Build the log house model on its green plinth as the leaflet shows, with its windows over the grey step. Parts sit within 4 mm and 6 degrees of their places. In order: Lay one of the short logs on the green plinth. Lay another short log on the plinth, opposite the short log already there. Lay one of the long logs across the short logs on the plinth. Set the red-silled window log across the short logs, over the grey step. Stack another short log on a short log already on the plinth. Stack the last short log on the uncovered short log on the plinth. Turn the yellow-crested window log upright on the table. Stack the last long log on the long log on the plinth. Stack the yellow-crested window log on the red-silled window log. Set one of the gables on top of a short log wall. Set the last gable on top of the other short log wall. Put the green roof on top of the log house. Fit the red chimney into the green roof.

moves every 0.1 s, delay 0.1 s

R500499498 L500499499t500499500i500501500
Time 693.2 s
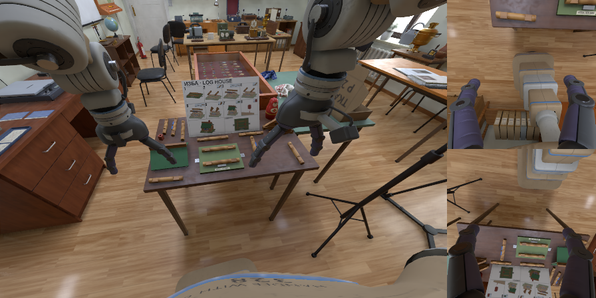C546 R534557305500600500403500477126t500426646i500574647e588479292 L448573311500600500597500523126t500575646i500426647e413491270 E487546

L498504502500496500500t500488500i500512500
L496512507501489499500
L493526517502479498500t500490500i500511500
L489538526504468497500t500493500i500511500
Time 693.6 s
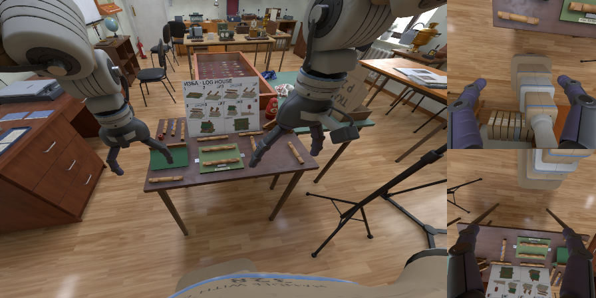C546 R534557305500600500403500477126t500426646i500574647e588479293 L447578314501600501594499535109t500563646i500437647e413493272 E487546

L488547531505462496500t500494500i500511500
L487550533505459496500t500495500i500511500
L487552533505457497500t500494500i500511500
L487553532506456498500t500493500i500511500
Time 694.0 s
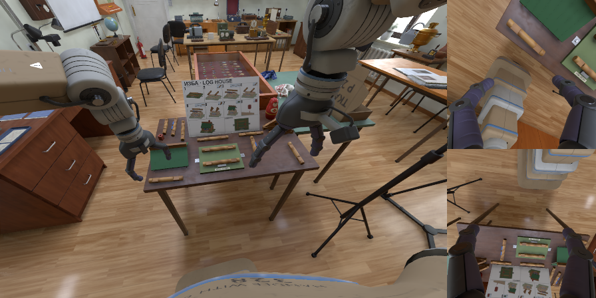C546 R534557305500600500403500477126t500426646i500574647e589479292 L442599328504600507559492580089t500556646i500450647e411509279 E487546

L489553529506456498500t500492500i500511500
L491552525506457498500t500492500i500511500
L494544517506467498500t500492500i500512500
L497532507504482499500t500492500i500511500
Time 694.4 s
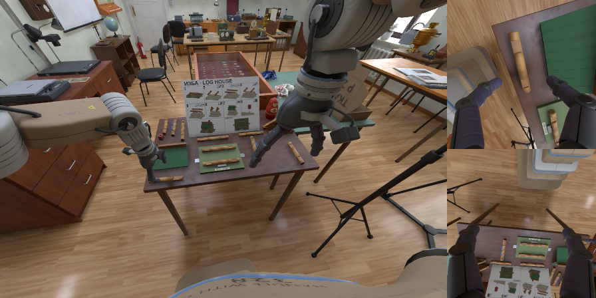C546 R534557305500600500403500477126t500426646i500574647e589479292 L437622340499599515501485599066t500546647i500463647e415529284 E487546

L499519502502491500500t500493500i500506500
L500506500t500489500i500504500
hold
Lt500493498i500513496
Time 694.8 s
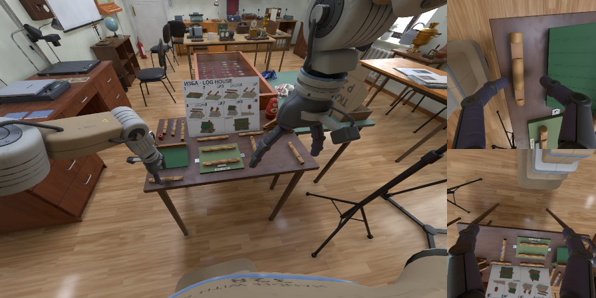C546 R535557305500600500403500477126t500426646i500574647e589479292 L437629342498599517489483598046t500534647i500472647e418536285 E487546

R499499499 Lt500495500i500501500
Lt500497500
L500498498i500494501
L500497497
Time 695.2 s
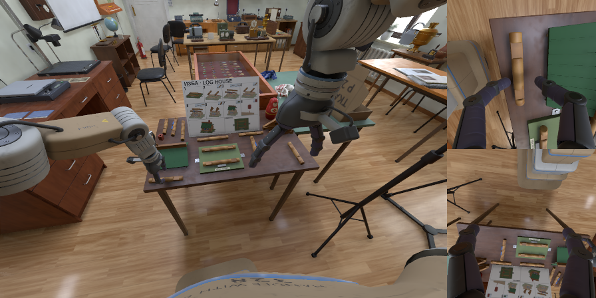C546 R534557305500600500403500477126t500426646i500574647e588479292 L437629342498598517489483598037t500528646i500474647e418536285 E487546

hold
hold
hold
L500505498
L500512499
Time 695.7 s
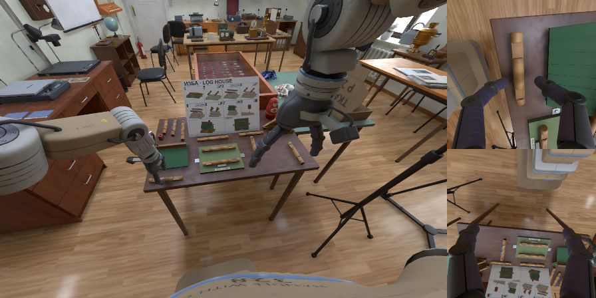C546 R534557305500600500403500477126t500426646i500574647e588479292 L437629342498598517489483598039t500528646i500472646e417536285 E487546

L500515499
L500514499
L500511498
L500507498
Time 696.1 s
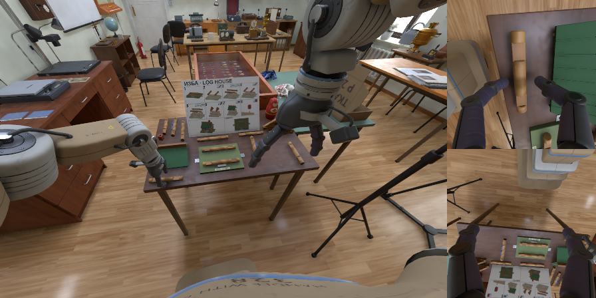C546 R534557305500600500403500477126t500426646i500574647e588479292 L437635342498599517489483598040t500528646i500472646e419541285 E487546

L500503498
hold
hold
Lt500495500i500504501
hold
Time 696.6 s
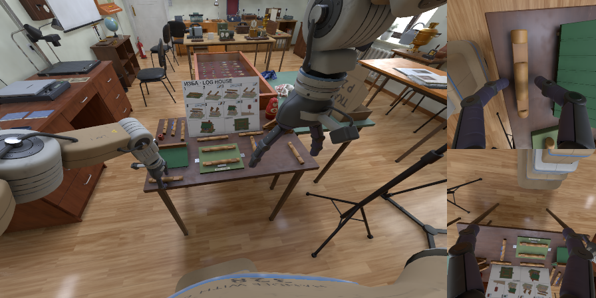C546 R534557305500600500403500477126t500426646i500574647e588479292 L437637342498599517489483598039t500528646i500473646e420542285 E487546

Lt500495500i500504500
Lt500495500i500505500
Lt500495500i500505500
Lt500495500i500505500
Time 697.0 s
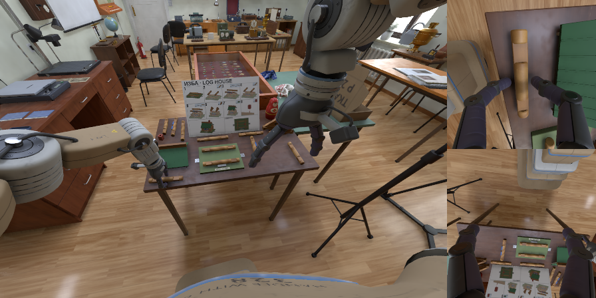C546 R534557305500600500403500477126t500426646i500574647e588479292 L437637342498599517489483598028t500522646i500477647e420542285 E487546

Lt500495500i500505500
L500499498t500495500i500505500
Lt500498499i500503499
Lt500494497i500510496
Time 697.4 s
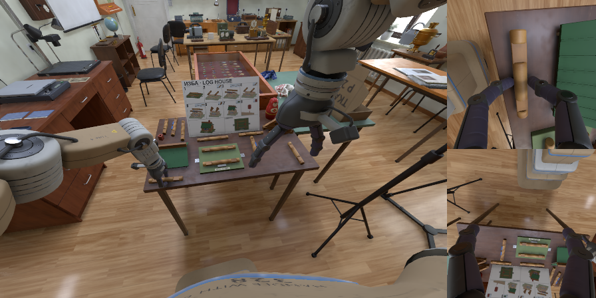C546 R534557305500600500403500477126t500426646i500574647e588479292 L437637342498598517489483598019t500517646i500481647e420542285 E487546

Lt500489495i500517493
Lt500487495i500519492
hold
Li500519492
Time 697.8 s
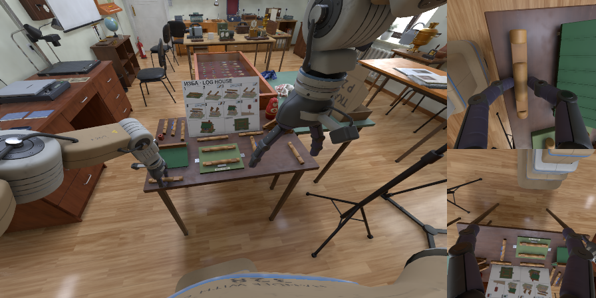C546 R534557305500600500403500477126t500426646i500574647e588479292 L437637342498599517489483598016t500515645i500483646e420542285 E487546

hold
hold
L499492498
L499483498
L501471495500503500500
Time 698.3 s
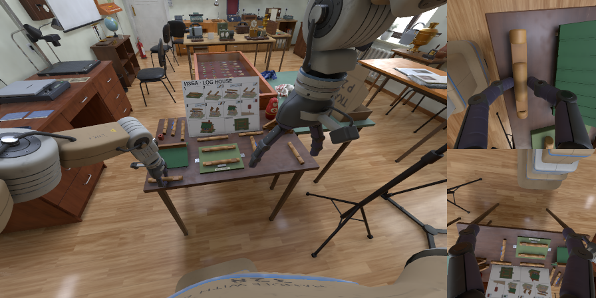C546 R534557305500600500403500477126t500426646i500574647e588479292 L437635342498598517489483598016t500515645i500483646e420541285 E487546

L502461491499506500500
L504455486499508500500
L506453482498510500500
L506455480498510501500e490467494
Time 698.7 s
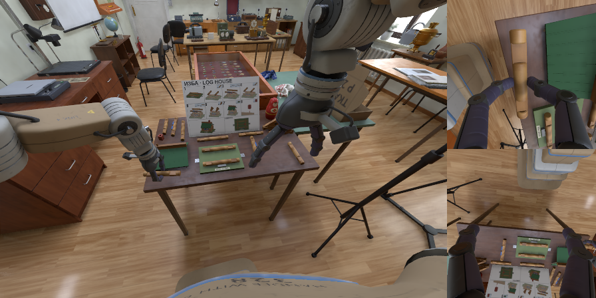C546 R534557305500600500403500477126t500426646i500574647e588479292 L438619338499599517498483598016t500515645i500483646e413531284 E487546

L506459480498509501500e494470494
L505469484498507501500e497478495
L504480489499504500500
L502489494499502500500
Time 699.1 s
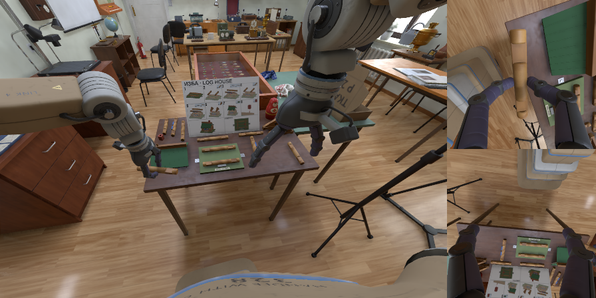C546 R534557305500600500403500477126t500426646i500574647e588479292 L441604331500599516510484598016t500515645i500483646e409518281 E487546

hold
hold
hold
B501500498
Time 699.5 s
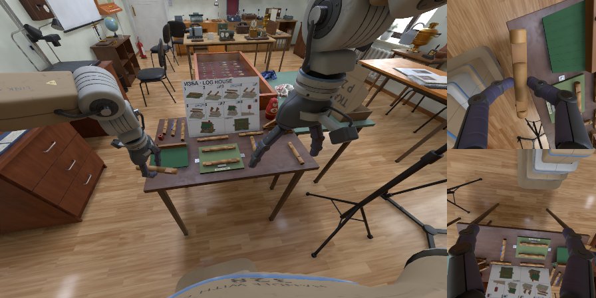C546 R534557305500600500403500477126t500426646i500574647e588479292 L441602331500599515511485598016t500515645i500483646e409516281 E487546

B505500494
B511499487
B517499480
B522498473
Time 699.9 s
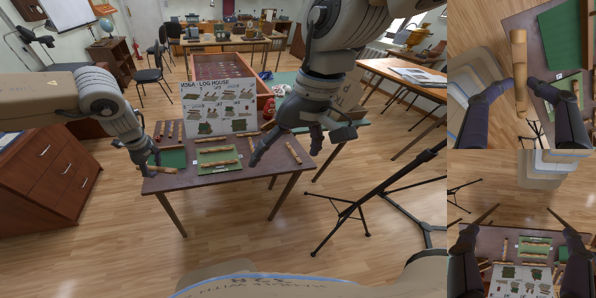C546 R534557306500600500403500477126t500426646i500574647e588479293 L441602331500599515511485598016t500515645i500483646e409517280 E487546

B527498467
B531497462
B536497457
B538497454
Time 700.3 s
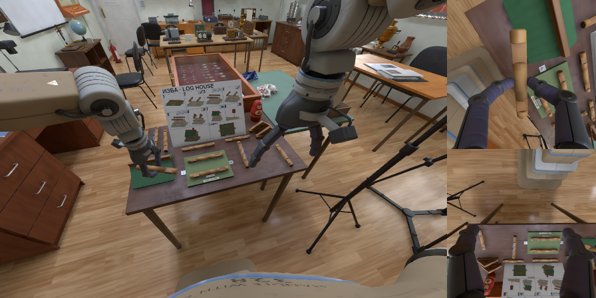C546 R534557306500600500403500477126t500426646i500574647e588479292 L441603331500599515511485598016t500515645i500483646e409517278 E487546

B540496451
B542496448
B543496448
B543496447
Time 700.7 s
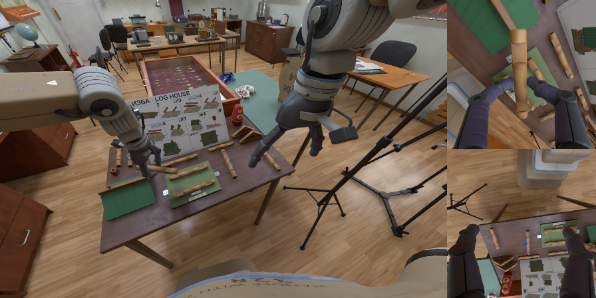C546 R534557305500600500403500477126t500426646i500574647e588479292 L441603331500599515511486598016t500515645i500483646e408517277 E487546

B542496449
B541496450
B538496453
B535496457
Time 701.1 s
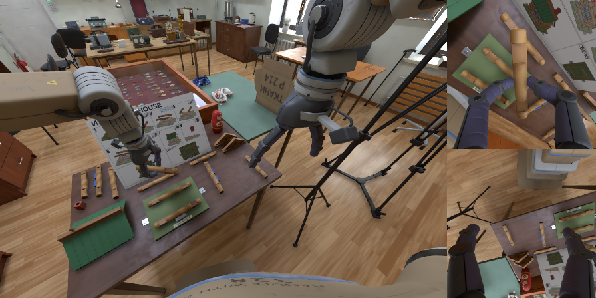C546 R534557305500600500403500477126t500426646i500574647e588479291 L441603330500599514511486598016t500515645i500483646e409516277 E487546

B531497462
B526498468
B522499473
B517499479
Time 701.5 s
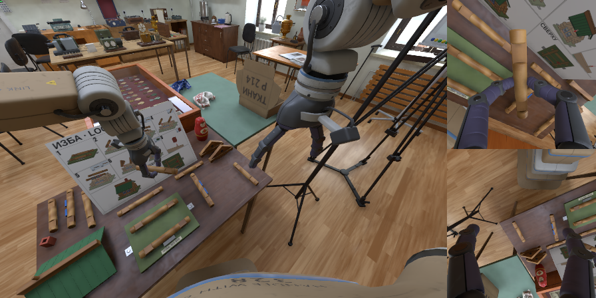C546 R534557305500600500403500477126t500426646i500574647e588479291 L441602330500599514511486598016t500515645i500483646e409516278 E487546

B511499486
B506499494
hold
hold
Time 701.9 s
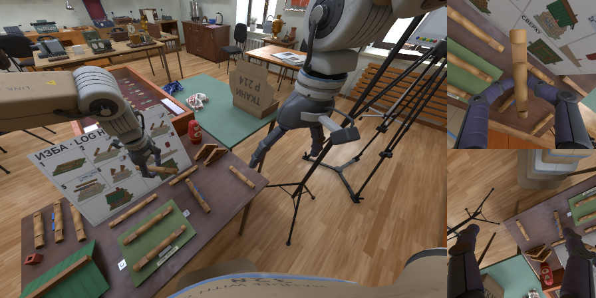C546 R534557305500600500403500477126t500426646i500574647e589479292 L441602330500599515511486598016t500515645i500483646e409516280 E487546

hold
hold
hold
hold
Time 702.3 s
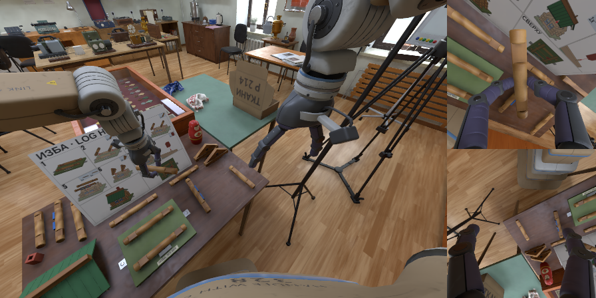C546 R534557305500600500403500477126t500426646i500574647e588479292 L441602331500599515511486598016t500515645i500483646e409516281 E487546

hold
L502501493500503500500
L505504486500507500500
L508508477500511499500
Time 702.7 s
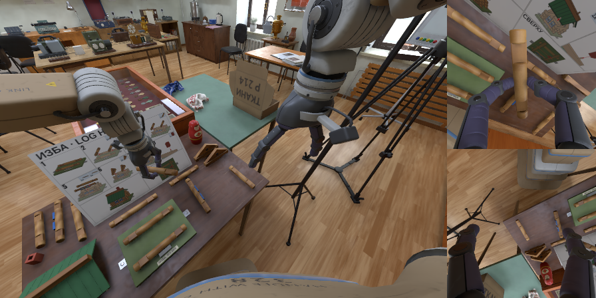C546 R534557305500600500403500477126t500426646i500574647e588479292 L442603329500599515514486598016t500515645i500483646e409517281 E487546

L511512470500515499500
L513514465500518499500
L514515464499519499500
L513515465499519499500
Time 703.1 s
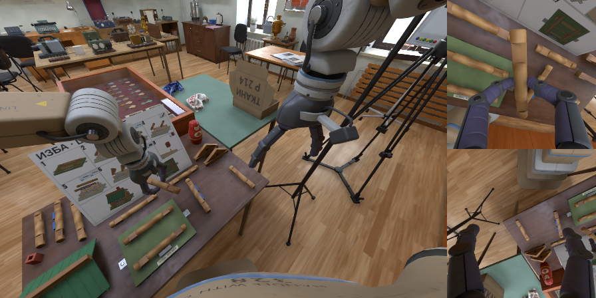C546 R534557305500600500403500477126t500426646i500574647e588479292 L447609317505599514536485592016t500515645i500483646e404519279 E487546

L512516466500519499500
L511517469501519499500
L510518472501518499500
L508520478500516499500
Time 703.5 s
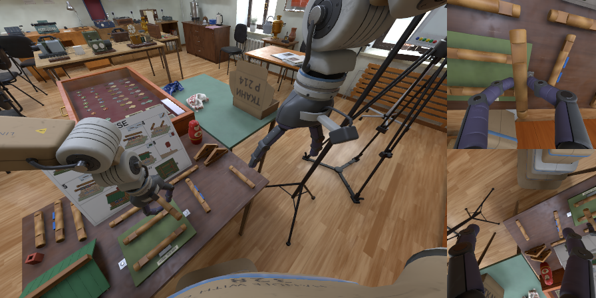C546 R534557305500600500403500477126t500426646i500574647e588479293 L453617303510599513561484578016t500515645i500483646e401523279 E487546

L506521484501513499500
L503517491501508499500
L501511496
L499505498
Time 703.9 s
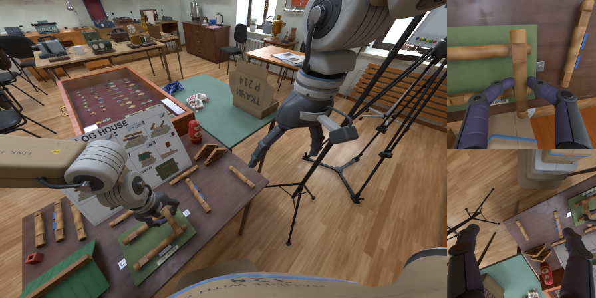C546 R534557305500600500403500477126t500426646i500574647e588479293 L455625298513598512572482567016t500515645i500483646e400530279 E487546

Le502498500
hold
hold
L501503499500500501500
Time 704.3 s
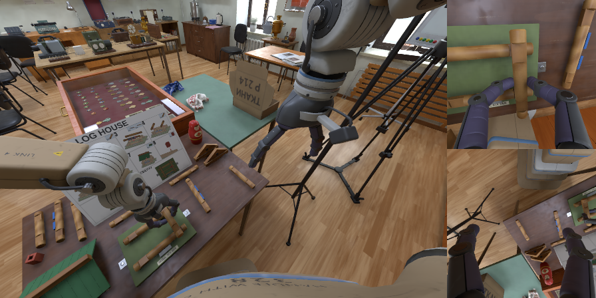C546 R534557305500600500403500477126t500426646i500574647e588479293 L455626297513598512572482567016t500515645i500483646e400530279 E487546

L501506499
L500507499
L500507499
L500506499
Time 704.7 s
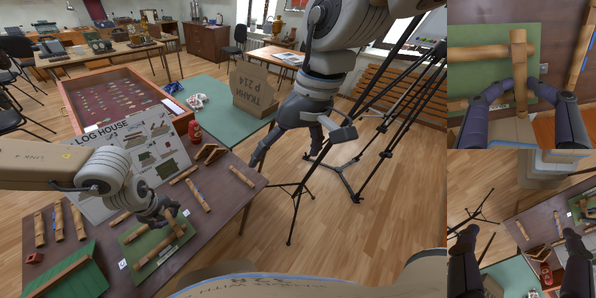C546 R534557305500600500403500477126t500426646i500574647e588479293 L455629297512599512572483567016t500515645i500483646e402532280 E487546

L500505499
L500503499
L500502499
hold
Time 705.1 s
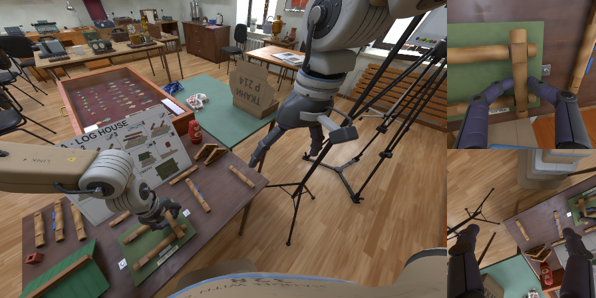C546 R534557305500600500403500477126t500426646i500574647e588479293 L455631297512599512572483567016t500515645i500483646e402534280 E487546

hold
L500499499
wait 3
L500500499
hold
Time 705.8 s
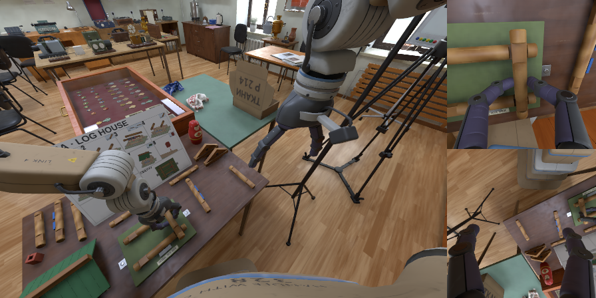C546 R534557305500600500403500477126t500426646i500574647e588479293 L455632298512599512572483567016t500515645i500483646e402534280 E487546

hold
Lt500492497i500515495
Lt500497499i500505498
Lt500501500i500499500
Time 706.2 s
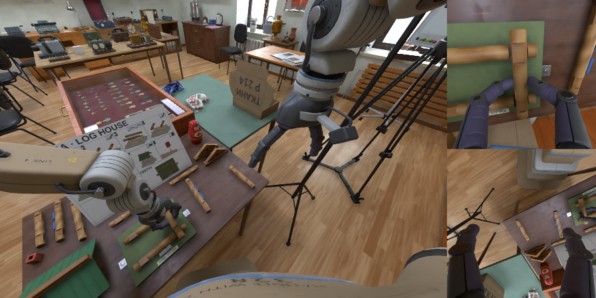C546 R534557305500600500403500477126t500426646i500574647e588479293 L455632298512599512572483567016t500516646i500483646e402534280 E487546

Lt500503500i500497500
Lt500505500i500495500
Lt500509500i500492500
Lt500507500i500495500
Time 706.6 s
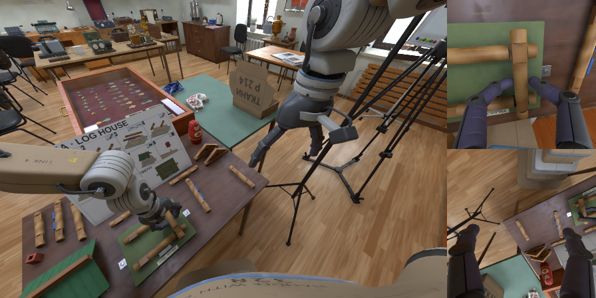C546 R534557305500600500403500477126t500426646i500574647e588479293 L455632298512599512572483567025t500520646i500479646e402535280 E487546

hold
hold
hold
E508505
E530519
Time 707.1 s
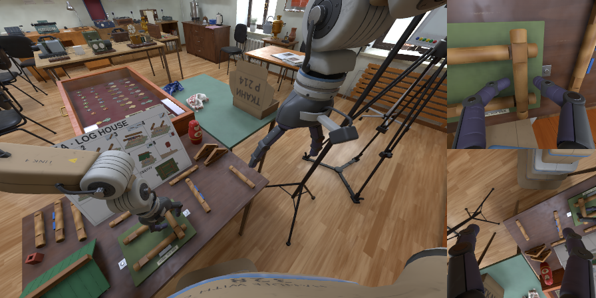C546 R534557305500600500403500477126t500426646i500574647e588479292 L455632298512599512572483567035t500526646i500475646e402535280 E487546

E555535
E569543
E561538
hold
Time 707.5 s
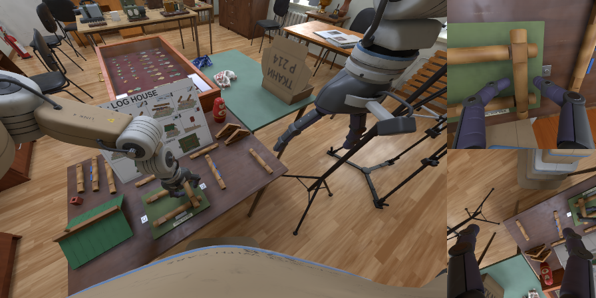C554 R550554299500600500400500498126t500426646i500574647e600477275 L471629309514599509585483550035t500526646i500475646e415532303 E500554

L500499499500500501500
hold
hold
hold
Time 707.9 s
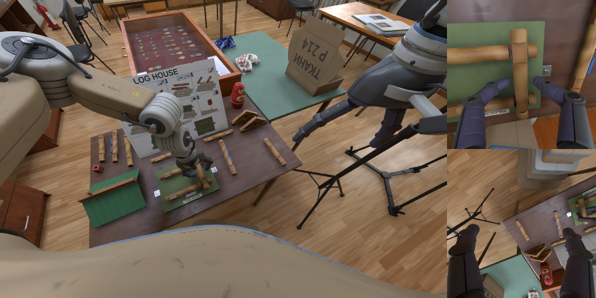C557 R556553295500600500400500508126t500426646i500574647e603476267 L478628312514599508590484541035t500526646i500475646e423531312 E505557

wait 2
L499491499t500499500i500502500
L498483500499498499500t500494499i500508498
L491475502498487499500t500498500i500503500
L480471503497476499500t500493498i500510497
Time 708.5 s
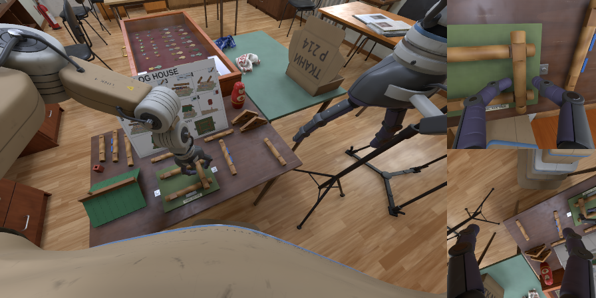C557 R556553295500600500400500508126t500426646i500574647e603476267 L478624313515599507588483545027t500523645i500479645e422529312 E505557

L467475507496466498500t500502501i500496502
L456483509495460498500
L448490511495458498500i500494502e455494483
L444493512495457499500
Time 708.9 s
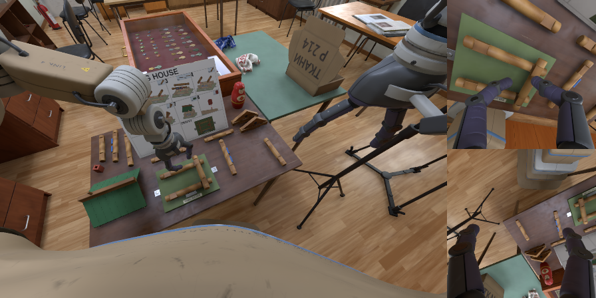C557 R556553295500600500400500508126t500426646i500574647e604476267 L462615316513599509553485584030t500524646i500477647e407523309 E505557

L443496512496458499500
L442497512496458499500
L440498513496457499500
L441498513496459500500
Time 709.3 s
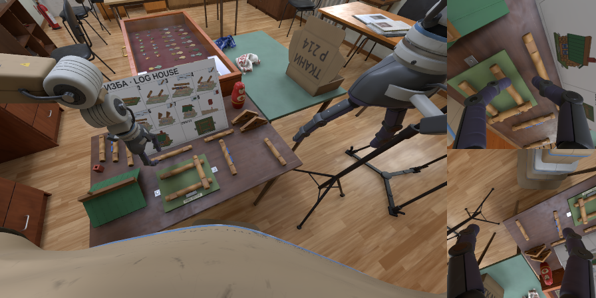C557 R556553295500600500400500508126t500426646i500574647e604476267 L437613322510599510491491599032t500524646i500476647e387522297 E505557

L442499514496459500500
L442500514496458500500e483502481
L443501514496458500500e487500485
L444500515497459500500
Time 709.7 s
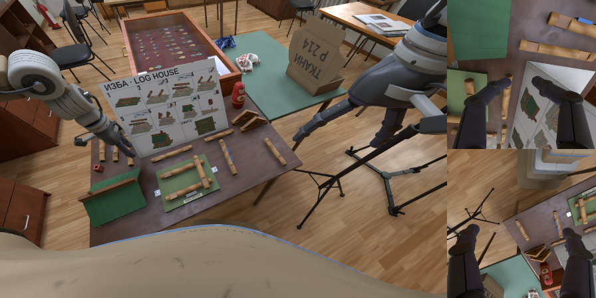C557 R556553296500600500400500508126t500426646i500574647e604476267 L411614328506600508433498575032t500524646i500476647e376524286 E505557

L444501515497458501500
L445503514497457501500
L449505514497458501500
L452507513497459501500
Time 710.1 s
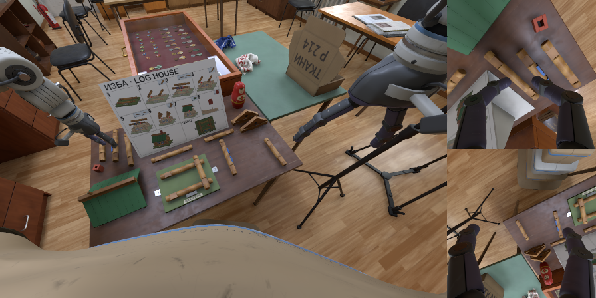C557 R556553296500600500400500508126t500426646i500574647e604476267 L386615334502600505402501520032t500524646i500476647e373525282 E505557

L459511511497459501500
L470515508498463501500
L482518505499475501500
L492517502499488501500
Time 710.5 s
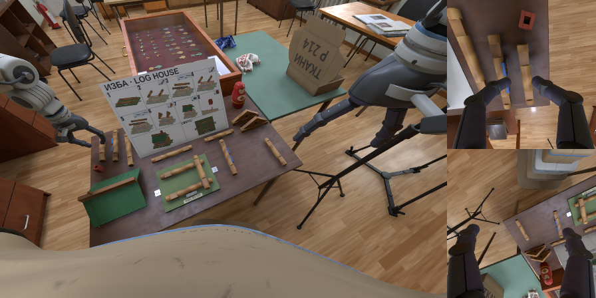C557 R556553295500600500400500508126t500426646i500574647e604476266 L370622338501600501407501464032t500524646i500476647e377530288 E505557

L498510500500495501500
hold
hold
hold
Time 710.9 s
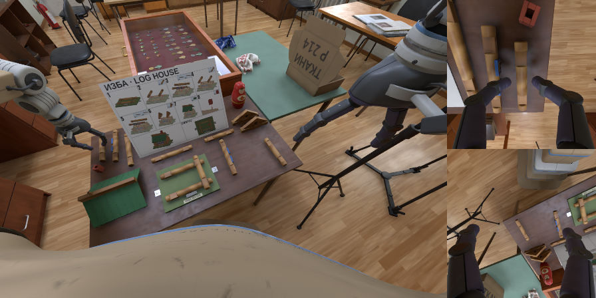C557 R556553295500600500400500508126t500426646i500574647e604476266 L368626339500600500410500457032t500524646i500476647e379533290 E505557

hold
hold
L502498499
L503497499
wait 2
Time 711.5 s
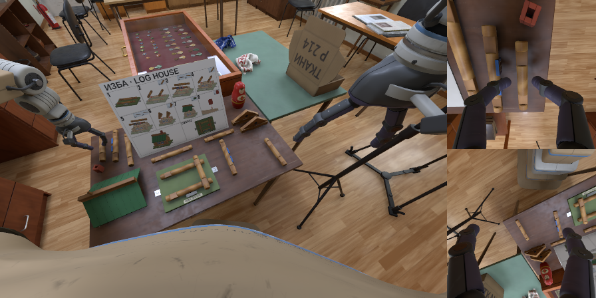C557 R556553295500600500400500508126t500426646i500574647e604476266 L369626339500600500410500457032t500524646i500476647e379533290 E505557

hold
L500505497
L500512497500501500500
L500515498
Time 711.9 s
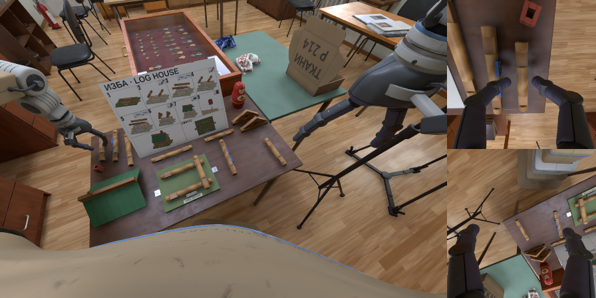C557 R556553295500600500400500508126t500426646i500574647e604476266 L369627339500600500410500457032t500524646i500476647e379534290 E505557

L500513498
L501511498500500501500
L502507498
hold
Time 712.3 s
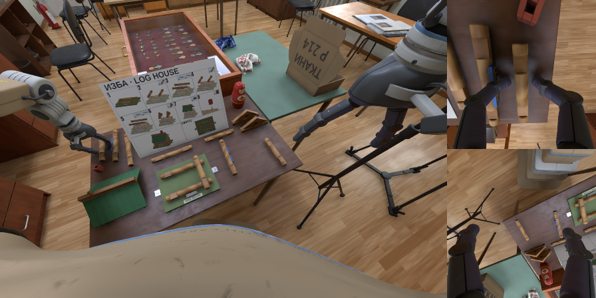C557 R556553295500600500400500508126t500426646i500574647e604476266 L369634338500600500409500458031t500524646i500476647e381538292 E505557

hold
Li500499500
hold
Lt500494500i500504500
hold
